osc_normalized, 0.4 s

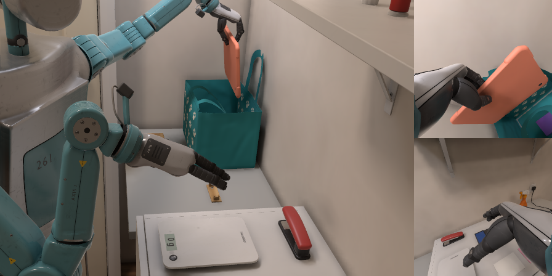R 470 -46 1097, 24 72 -65, 96 -29 4, 96, tips 15 -12 123, 21 106 124, 4 106 125. L 325 796 1117, 8 23 -97, -89 -42 -17, 8, tips 16 -35 123, 24 -58 125, 6 -58 125. Base. Camera 674 -755 1530, -23 87 -44, 96 29 7

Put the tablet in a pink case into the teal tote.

[0.000, 0.000, 0.000, 0.000, 0.000, 0.000, -1.00, 0.000, 0.000, 0.000, 0.000, 0.000, 0.000, 0.000, 0.000, 0.000, 0.050, 0.023, -0.101, -0.002, 0.005, 0.001, 1.00, 0.000, 0.000, 0.000, 0.000, 0.000, 0.000, 0.000, 0.000, 0.000, 0.000, 0.000, 0.000]
